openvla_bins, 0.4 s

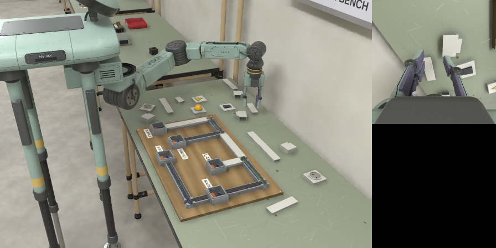R 295 -95 1727, 0 86 51, -100 -2 3, 42. Base. Camera 876, 0 -86 -52

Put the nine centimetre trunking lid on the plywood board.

142 118 171 128 101 111 89 128 128 128
